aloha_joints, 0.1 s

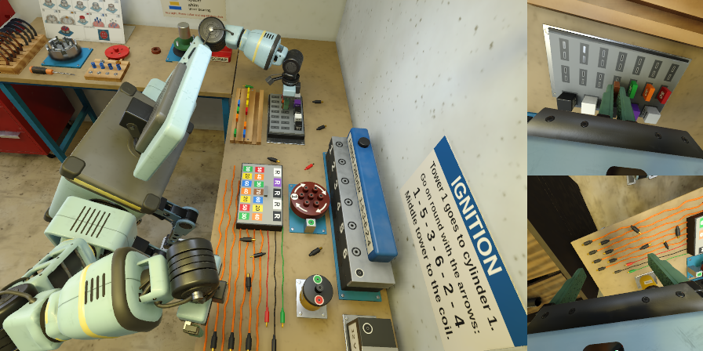R joints 21 132 40 91 132 -104 27, 441 -373 268, 0 0 -100, 0 100 0, 110. L joints 8 132 14 85 129 -76 12, 522 489 82, 0 0 -100, -12 99 0, 8. Torso joints 271. Base. Camera 543 -495 912, -5 58 -81, 98 17 6
[0.133, 2.297, 0.250, 1.481, 2.246, -1.334, 0.217, 0.07, 0.359, 2.308, 0.690, 1.587, 2.311, -1.822, 0.471, 1.00, 0.271, 0.000, 0.000, 0.000]

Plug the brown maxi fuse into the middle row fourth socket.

[0.118, 2.293, 0.239, 1.489, 2.243, -1.300, 0.237, 0.00, 0.360, 2.309, 0.691, 1.583, 2.313, -1.825, 0.470, 1.00, 0.269, 0.000, 0.000, 0.000]
